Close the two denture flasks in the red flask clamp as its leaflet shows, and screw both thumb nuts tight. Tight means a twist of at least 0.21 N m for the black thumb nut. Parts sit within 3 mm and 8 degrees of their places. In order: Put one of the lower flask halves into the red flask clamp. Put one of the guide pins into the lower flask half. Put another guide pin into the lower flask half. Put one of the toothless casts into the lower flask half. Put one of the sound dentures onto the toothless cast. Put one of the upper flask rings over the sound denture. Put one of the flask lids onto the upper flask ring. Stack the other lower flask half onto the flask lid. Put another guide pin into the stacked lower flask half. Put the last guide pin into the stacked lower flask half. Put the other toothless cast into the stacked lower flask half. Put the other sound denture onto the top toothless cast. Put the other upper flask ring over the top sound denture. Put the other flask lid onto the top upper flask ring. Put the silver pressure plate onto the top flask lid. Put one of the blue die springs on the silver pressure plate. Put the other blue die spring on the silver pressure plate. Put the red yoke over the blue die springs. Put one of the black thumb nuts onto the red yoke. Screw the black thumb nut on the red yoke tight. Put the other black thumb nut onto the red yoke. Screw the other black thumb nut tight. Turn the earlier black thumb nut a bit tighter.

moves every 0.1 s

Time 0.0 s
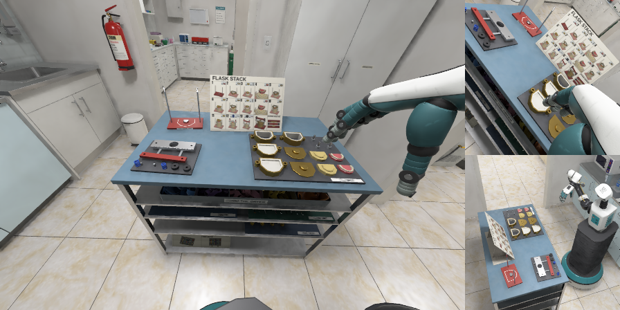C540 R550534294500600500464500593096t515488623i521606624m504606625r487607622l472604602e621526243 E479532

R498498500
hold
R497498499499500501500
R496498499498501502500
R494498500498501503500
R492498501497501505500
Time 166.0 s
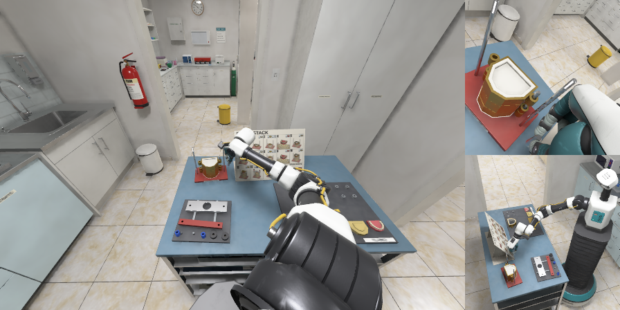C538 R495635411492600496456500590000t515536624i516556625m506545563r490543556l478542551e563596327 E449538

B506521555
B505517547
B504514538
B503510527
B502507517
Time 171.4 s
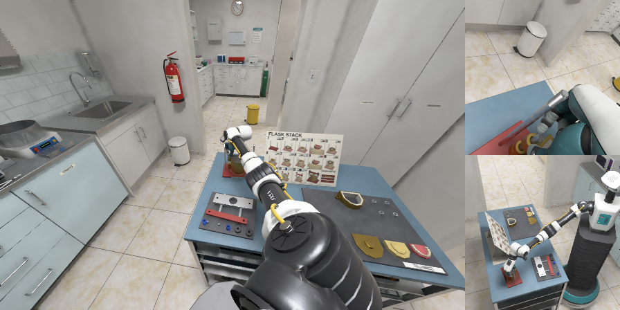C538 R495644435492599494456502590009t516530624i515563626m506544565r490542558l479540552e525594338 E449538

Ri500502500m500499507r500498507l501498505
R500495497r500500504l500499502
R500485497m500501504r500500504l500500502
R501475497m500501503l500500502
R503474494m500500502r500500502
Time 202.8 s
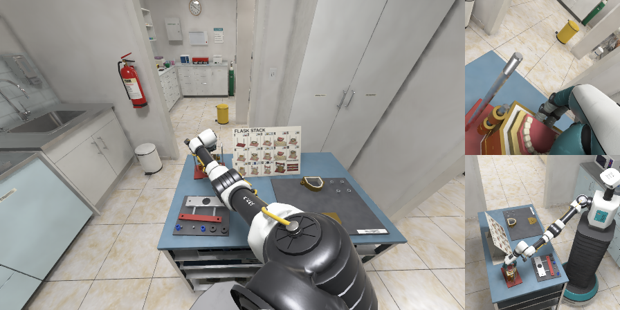C538 R463644432499600502486498599044t516516624i524574626m506575625r490543556l478542551e497596332 E449538

Rt500514499i499494499m500494499
Rt500505500i500498500m500498500
Rt500499500i500501500m500501500
Rt500497500i500503500m500503500
Rt500495500i500505500m500505500
Rt500484500i500518500m500519500r500498504l501498504
Rt500475498i500527499m500527500r500499504l500499503
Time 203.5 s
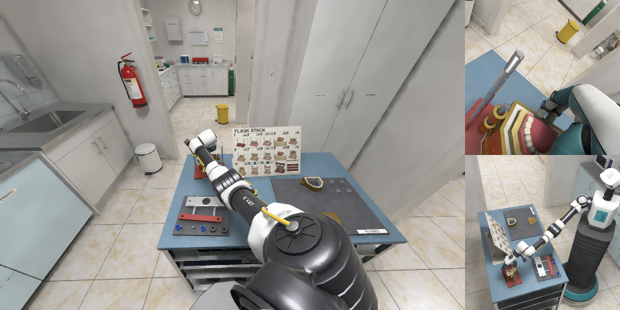C538 R463644431499600502486498599070t515503625i524588626m506588626r490542558l478541553e497596331 E449538

Rt500482499i500521499m500523500r500498507l501498505
Rm500511500r500500504l500500503
Rr500501503l500500503
R501495498r500500502l500500502
R501485498r500500502
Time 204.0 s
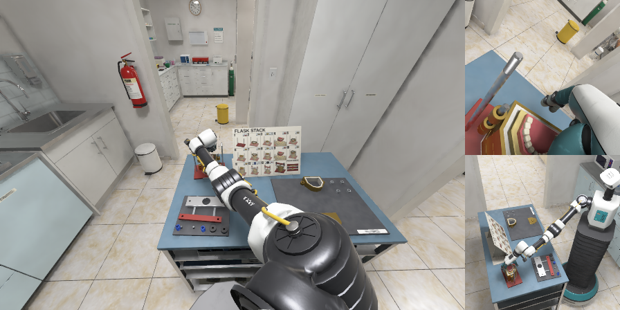C538 R463643431499600502486498599096t515489624i524604625m506605625r490541564l478540558e497596331 E449538

R501474498l501500501
R504473495500499500500r500499501l501500501
R509478490500497500500
R519488482500495500500r500499501
R528496475500494500500l500499501
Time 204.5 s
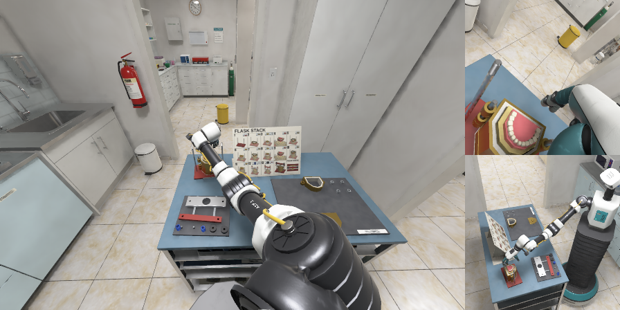C538 R469634426499600502481498598096t515490624i524604625m506605625r490540566l479540559e506601331 E449538

R533504469499492500500
R535507467499491500500
R531507471499492500500
R523505476499493500500
R512502486
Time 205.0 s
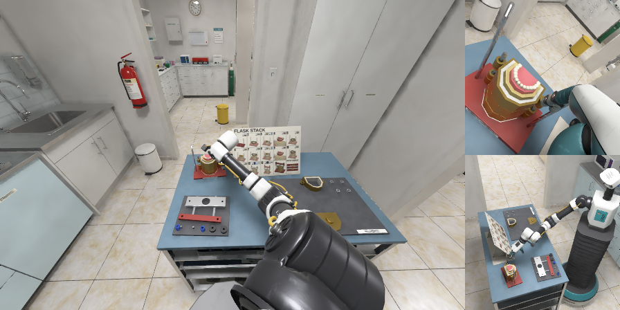C538 R483637413499600502468498595096t515490624i524604625m506605625r490540566l478539560e536610325 E449538

hold
R499499499
hold
hold
hold
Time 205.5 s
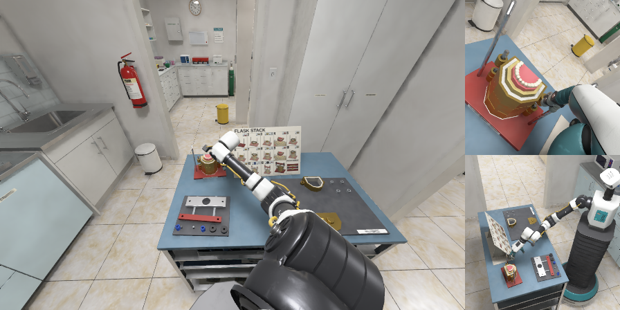C538 R484637412499600501467499594096t515490624i524604625m506605625r490540566l478539560e538610325 E449538

B500499497
B499496488
B497491474
B496487459
B494483446
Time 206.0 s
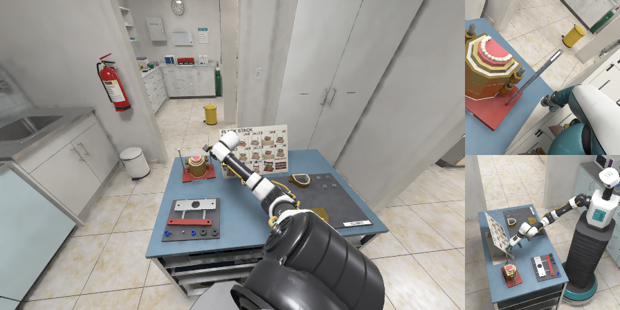C538 R485637412499600501467499594096t515490624i524604625m506605625r490540566l478539560e537610326 E449538

B493480437
B492478431
B492477428
R499497497 B492478429
B492479432
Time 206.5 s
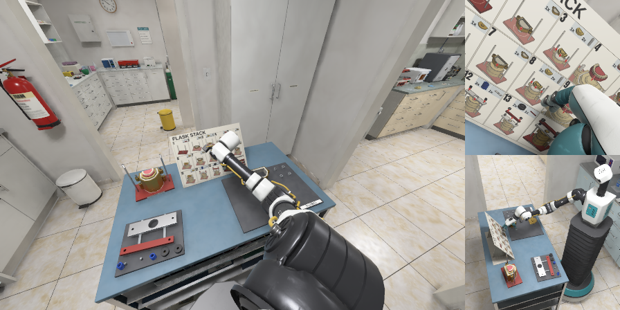C538 R484638412499600501467499594096t515490624i524604625m506605625r490540566l478539560e535610325 E449538

B493481440
B495484451
B497489463
B498493477
hold
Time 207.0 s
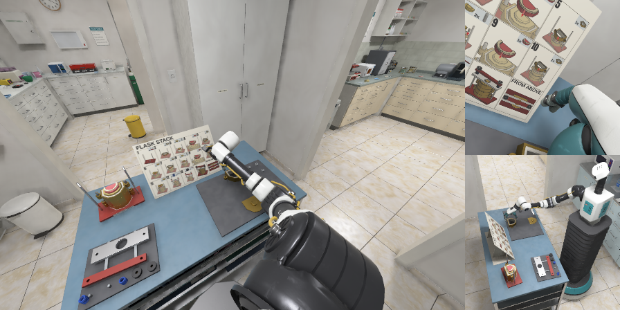C538 R484637412499600501467499594096t515490624i524604625m506605625r490540566l478539560e538610324 E449538

hold
R510506502500497500500 B500500500
R522515506500494500500
R533524509499491499500
R537528509499490499500
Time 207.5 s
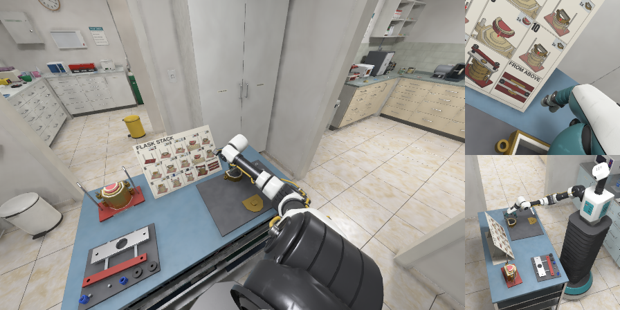C538 R494646415500600500458500591096t515490624i524604625m506605625r490540566l478539560e547607325 E449538

R532531507500491500500
R524533505500493500500
R514532503500496500500
R506530501
R502524499
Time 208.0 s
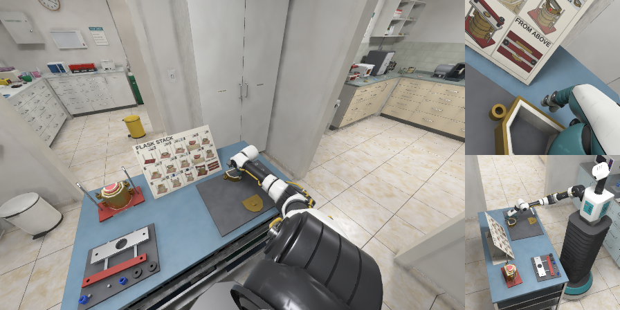C538 R504663417500600499450500587096t515490624i524604625m506605625r490540566l478539560e550607324 E449538

R500517498
R500508499
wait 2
R500498498
Rt499504501i500495501m500496500
hold
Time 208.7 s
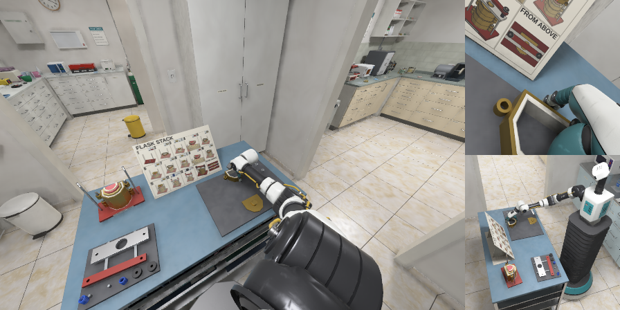C538 R504667417500600500450500587096t515490624i524603625m506604625r490540566l478539560e547609323 E449538

Rt500507501i500501500m500495500
Rt500501500m500495500
Rm500495500
Rm500495500
Rt500513502i499493502m500495500r500500499l501500499
Rt500526503i499487503m500490500r500500497l501500497
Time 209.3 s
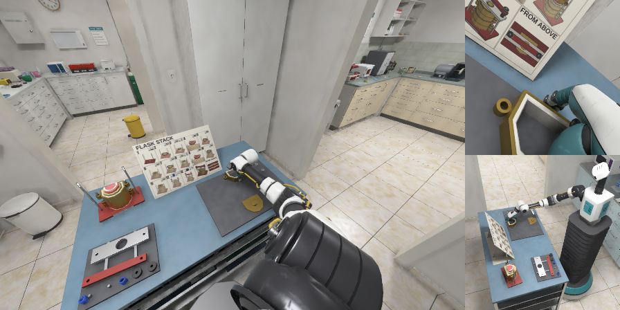C538 R504667417500600500450500587091t515493624i524603625m506597625r490540566l479539559e547609323 E449538

Rt501536501i499483503m500484499
Rm500483499r500500497l501500497
Rm500482499r500500497l501501497
hold
R499496499r500500497l500500498
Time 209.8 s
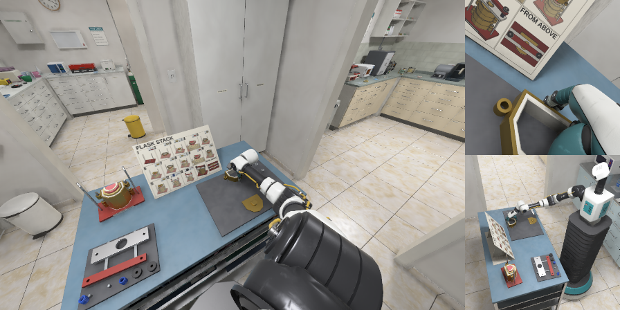C538 R504667417500600500450500587086t516497625i524599626m507597625r490540561l479540555e547609323 E449538

R497486498r500501497l500500498
R493473496500502500500
R485462492501507500500
R477457487500511500500t500532500r500501498l500501499
R471457484500513500500
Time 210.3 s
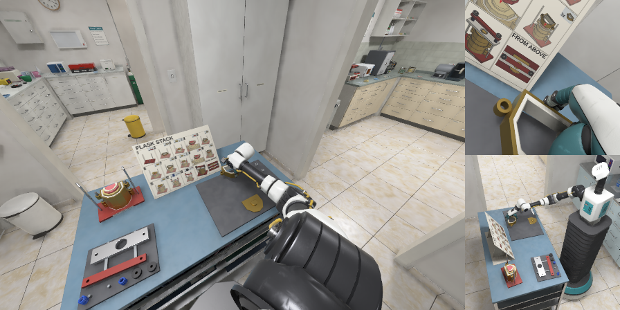C538 R498654414500600500458500591086t515498625i524599626m507597625r490541558l479540552e550608323 E449538

R468460483500514499500
R466462483500514499500m499481499r500501499l500501499
R467464484500514500500
R473469486500512500500
R480476489500509500500
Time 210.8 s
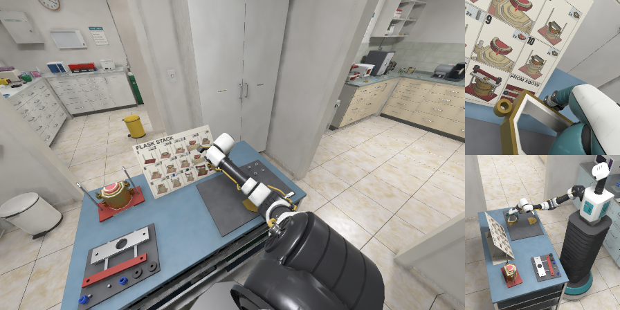C538 R482635406500600500483500598086t515498625i523599626m506597625r490542556l478541551e534614322 E449538

R489485493500505500500
hold
R500497499
hold
B500500501
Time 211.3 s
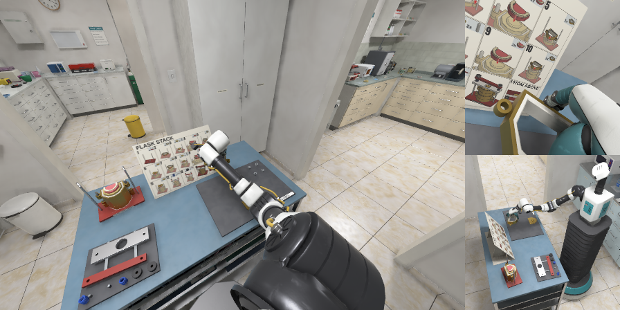C538 R479633405500600500487500599086t515498625i523599626m506597625r490542556l478541551e529614322 E449538

B501503508
B503508520
B506514534
B508519547
B509524558
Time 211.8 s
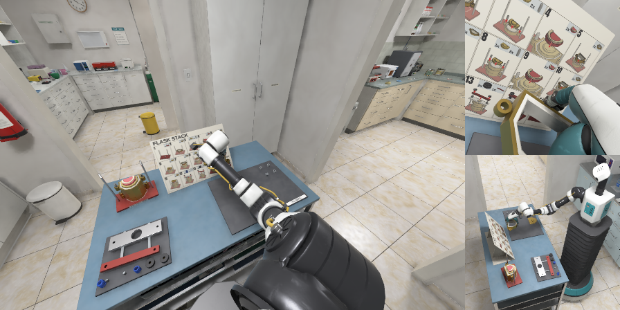C538 R478632405500600500487500599086t515498625i523599626m506597625r490542556l478541551e527614321 E449538

B510527567
B511528570
B511530573
B510529572
B510526565
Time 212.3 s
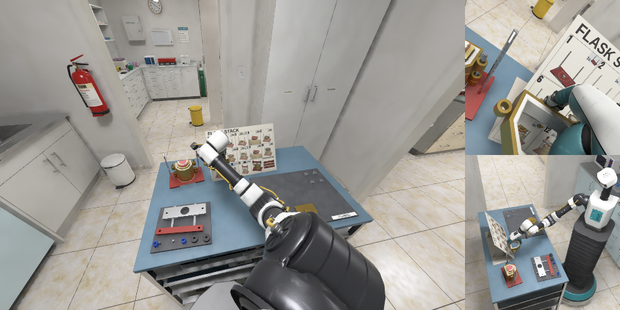C538 R479633405501600500487500599086t515498625i523599626m506597625r490542556l478541551e529614322 E449538

B509523558
B507519547
B505514534
B503508520
hold
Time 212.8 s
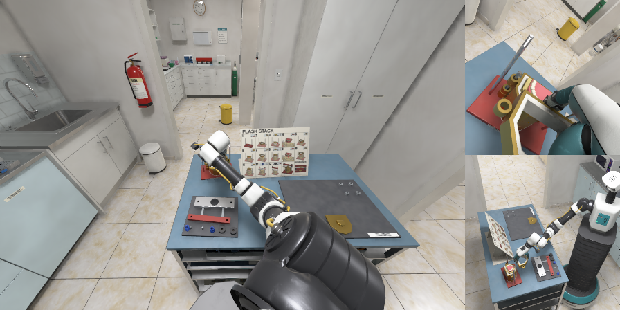C538 R480632405501600500487500599086t515498625i523599626m506597625r490542556l478541551e531614323 E449538

hold
hold
R499497498
hold
hold
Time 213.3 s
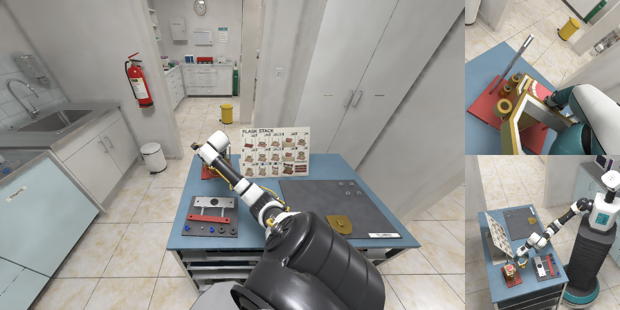C538 R479633405500600500487500599086t515498625i523599626m506597625r490542556l478541551e529614322 E449538

hold
hold
hold
R498499513
R495500528
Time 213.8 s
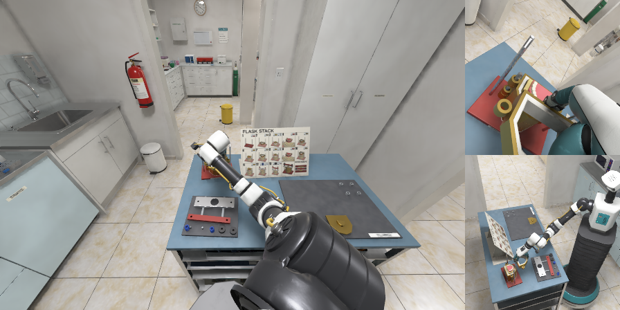C538 R479633408500600500487500599086t515498625i523599626m506597625r490542556l478541551e527614323 E449538

R493501538500500501500
R493502542t502531500r499501499
R494501539501500501500
R495499531
R497497516
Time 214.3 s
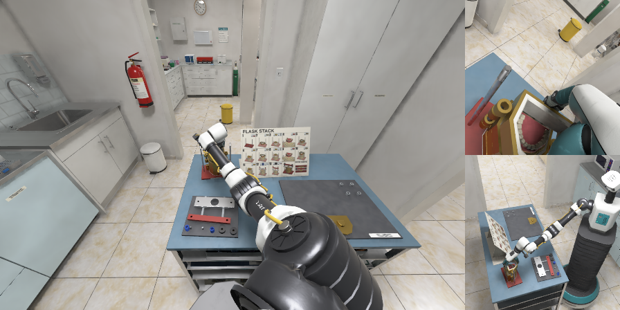C538 R476635426499600499487501599086t515497625i523599626m506597625r490543556l478542551e511602331 E449538

R499496504
hold
hold
R500503498501500501500
R500509499502500501500
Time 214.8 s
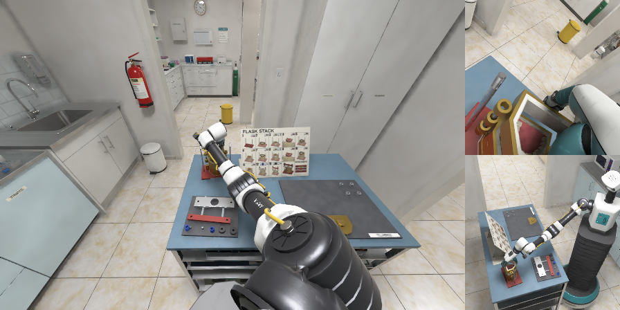C538 R475636430499600500487500599086t515497625i523599626m506597625r490543556l478542551e510602332 E449538

R501511498501500500500
R501509498
R500509498
R500507498
R500503498
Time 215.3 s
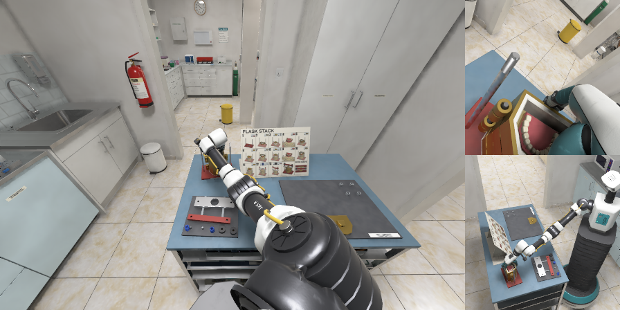C538 R475643430499600501487499599086t515497625i523599626m506597625r490543556l478542551e510603330 E449538

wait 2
R500499498t500524501i500491502m500486500
Rt500508501i500497501m500495500
Rt500499500i500501500m500501500
Rt500497500i500502500m500503500
Rt500497500i500501500m500503500
Rt500499500
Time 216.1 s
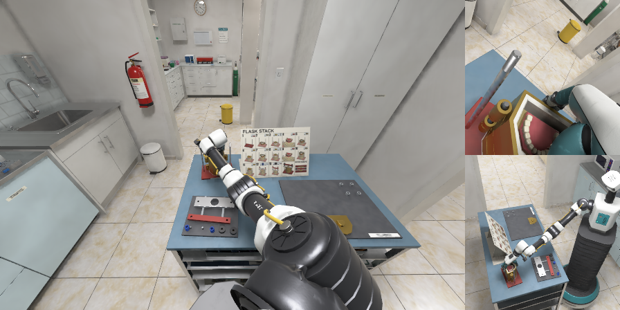C538 R475643430499600501487499599094t515492624i524604625m506600626r490543556l478542551e510603330 E449538

R501496498
R501484498
R501471497
R501466492m500502500r500499502l500499501
R502469484t500499500i500499500m500503500r500498504l500499504
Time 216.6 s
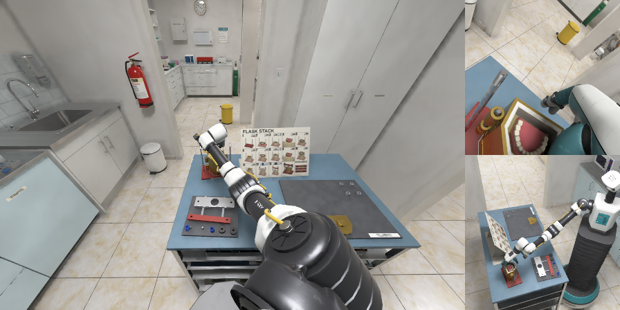C538 R476634429499600501487499599094t515493624i523603625m506601625r490543556l478541551e512603331 E449538

R505477472t500498500i501500500l500499503
R508484463i500501500r500499506l501499505
R513487467499498500500l501500503
R517488479499497500500t500499500r500500504l500501503
R519491492499496500500l500500502
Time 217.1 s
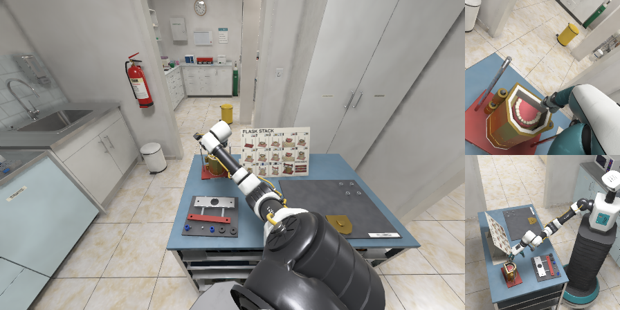C538 R480626415499600501485498599096t515491624i524602626m506603625r490541563l478540557e528608328 E449538

R521496499499494500500r500500502
R523508496500491500500
R525521487500489500500
R524532478500488500500r500500501l501499501
R521537472500488500500
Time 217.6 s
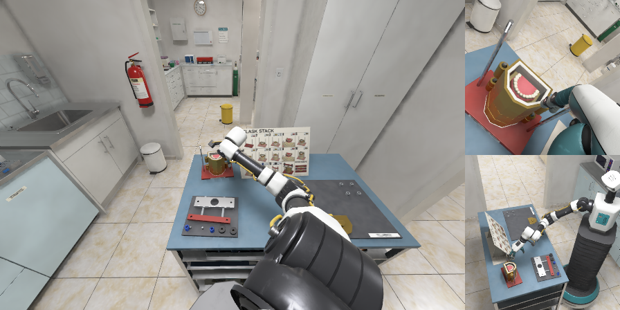C538 R492632411499600501470499596096t515491624i523602626m506603625r490541565l478540559e553603326 E449538

R519540470500488500500
R517539471499488500500
R513533476499490500500
R510526482500492500500
R505513490
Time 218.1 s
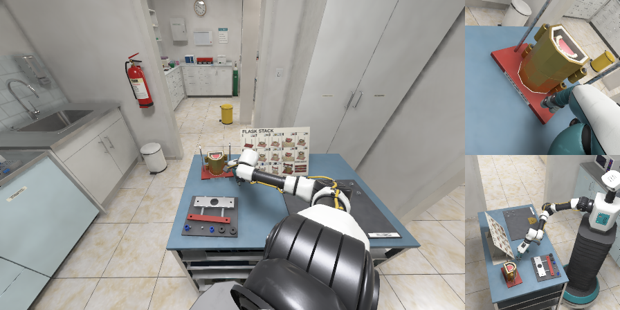C538 R501653397499600501450499587096t515491624i523602626m506603625r490540566l479539560e572594320 E449538

R501503496
hold
hold
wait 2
R499500500
hold
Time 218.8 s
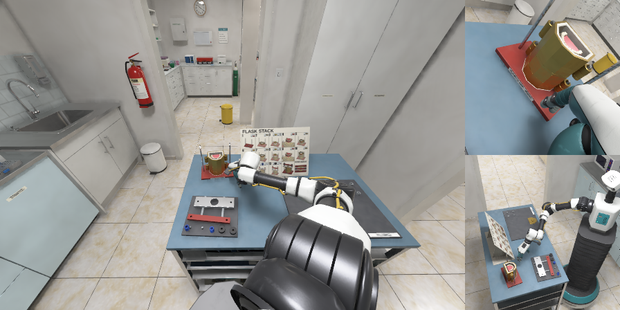C538 R502655396499600501449499586096t515491624i523602626m506603625r490540566l479539560e573594319 E449538

R499499499
hold
hold
B499500499
B495499492
B487497480
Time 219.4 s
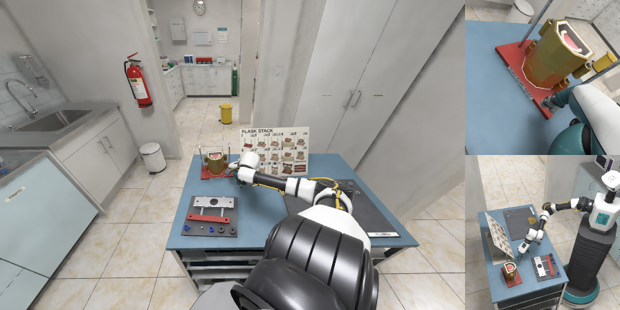C538 R502655396500600500449500586096t515491624i523602626m506603625r490540566l479539560e574594319 E449538

B478494466
B469492452
B462491441
B457491434
B453490429
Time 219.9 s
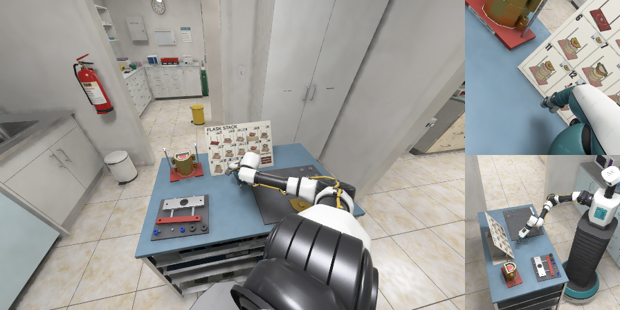C538 R502655395499600500449499586096t515491624i523602626m506603625r490540566l479539560e573593318 E449538

B452490427
B455491429
B458491433
B463492442
B469493452
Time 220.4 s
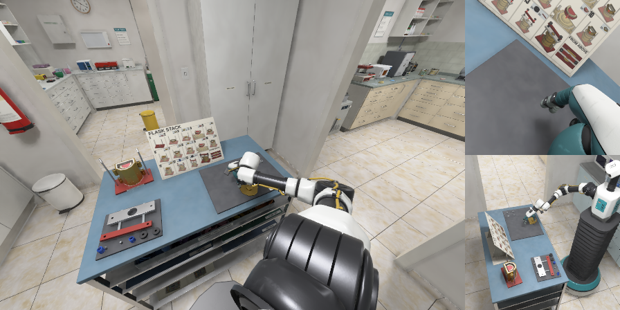C538 R501655396499600501449499586096t515491624i523602626m506603625r490540566l479539560e572594319 E449538

B478495466
B487496480
hold
hold
hold
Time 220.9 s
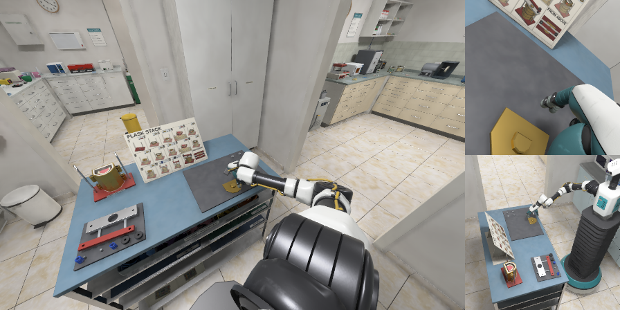C538 R501655396499600501449499586096t515491624i523602626m506603625r490540566l479539560e571596319 E449538

hold
hold
R501499498t500504501i500499500m500497500
R500500499t500513501i500491500m500488500
R499501499
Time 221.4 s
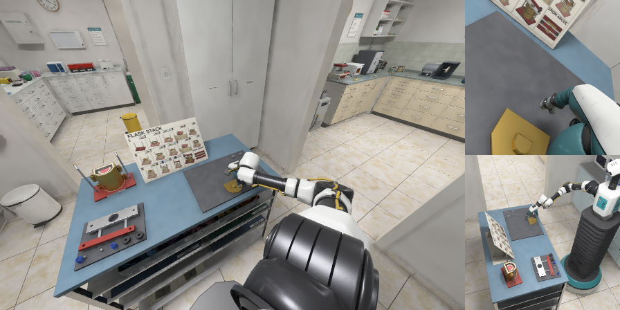C538 R502655396499600501449499586087t515496625i523597627m506599626r490540566l479539560e572595319 E449538

R499501500t500509500i500494499m500488500
R499502500t500508499i500493499m500488500
R499501499t500509500i500491500m500488500
R500501498t500509500i501490500m500488500
R500501498t500510500i501489500m500495500
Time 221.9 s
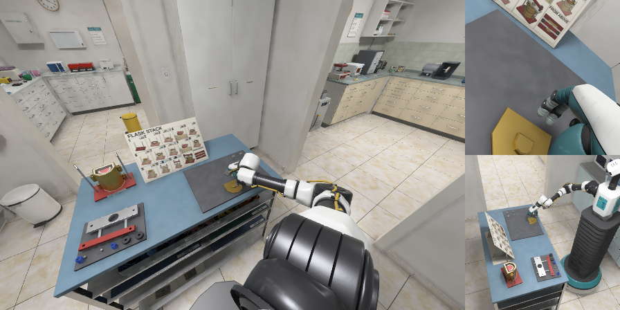C538 R502657396499600501449499586055t515512625i523583626m506579626r490540566l479539560e572597318 E449538

R500501499t500509500i500490500m500495500
R499501500t500506499i499497499m500495499r500500499l500500499
R499501499t500502500i500497500m500497500r501500500l501500500
R499501499t500506499i500495499m500496499r500500499l500500499
R500501499t501514497i499490499m500494498r500500497l500500498
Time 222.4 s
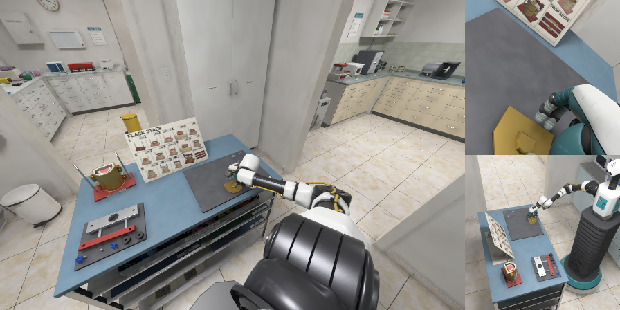C538 R502658396499600501449499586037t515521624i524573625m506572625r490540566l479539559e571598317 E449538

R500501499t500499500i500501500m500501500r500500501l500500501
R500502499i500504501r500500501l500500501
R499502499
R499501499
R500501499
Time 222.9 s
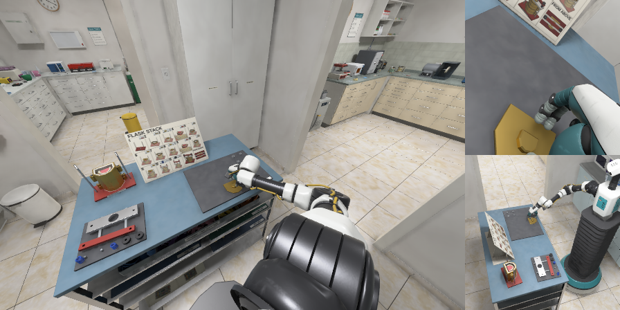C538 R502660396499600500449499586038t515520624i523574626m506573625r490540566l479539559e570600317 E449538

R500504499500499499500
R500509499
R500514499499500500500
R500516499
R499510499
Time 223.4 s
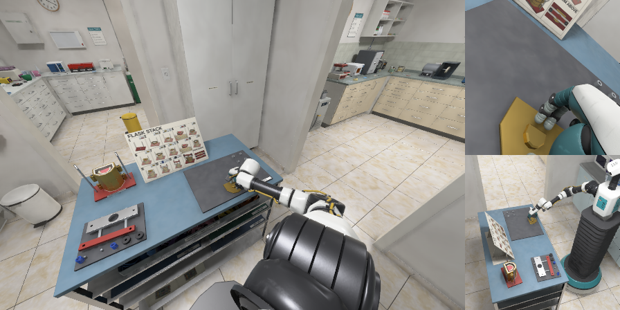C538 R503665396500600499449501586038t515520624i523574626m506573625r490540566l478539559e567606314 E449538

hold
hold
Rt500506500i501495500m500496500
hold
Rt500506500i500494500m500495500
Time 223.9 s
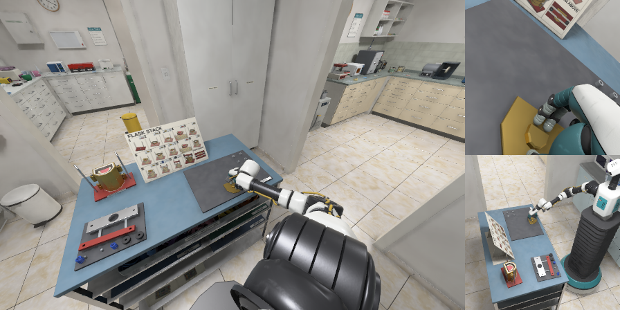C538 R502667396500600500449500586030t515525624i524570626m506570625r490540566l479539559e567606314 E449538

Rt500505500i500494500m500495500
Ri500494500
Rt500504500i500493499m500495500
Rt500503499i499497499m500499499
Rt501511497i499494498m500496498r500500498l500500499
Rt501519494i498490497m500492497r500500497l501500497
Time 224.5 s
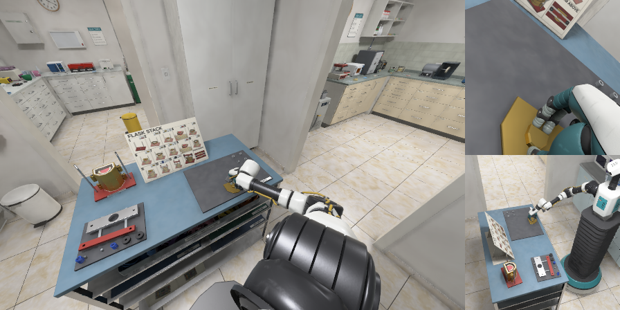C538 R502667396500600500449500586022t515528624i524565626m506566625r490540565l478539559e567606314 E449538

Rt502521493i498488497m500491497r500500497
Rt502521493m500490496r500500497l501501497
Rr500500497
Rr500500497l500501498
Rr500500497l500500498
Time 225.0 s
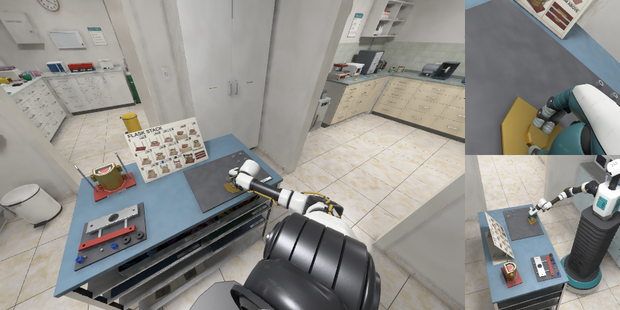C538 R502667396499600500449500586021t515529624i524565626m507565625r490540560l479540554e567606314 E449538

hold
Rr500501497l500501498
hold
R500496499
R500491499r499501499l500501499
R499483500501501500500
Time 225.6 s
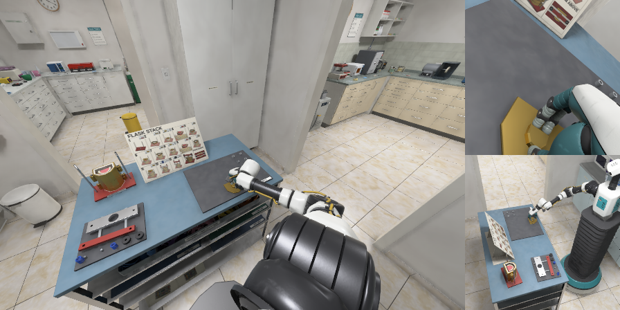C538 R503666396500600499449501586021t515529624i524565626m507565625r490541557l478541552e568605314 E449538

R500476501501503500500
R502469505500508500500i499488496r500502499
R504467509500513500500
R505469512500516500500
R506473512500517500500
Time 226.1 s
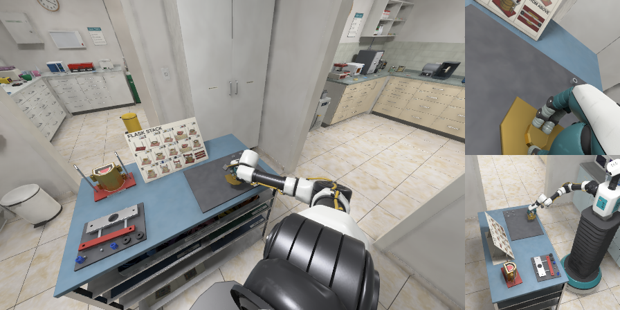C538 R504652400500600500465500594021t515529624i524565626m507565625r490543556l478542551e571595320 E449538

R506473513500518499500
R506474512500518499500
R506475512500518500500
R506475513500518500500
R506475513500518499500t504521493
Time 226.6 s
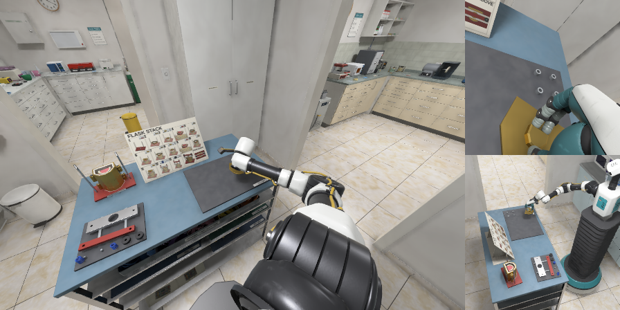C538 R508639407500600500499500600021t515529624i524564626m507565625r490543556l478542551e566595324 E449538

R506476511500517499500
R505479509500515499500
R503484507501511500500
R501490503501506500500
hold
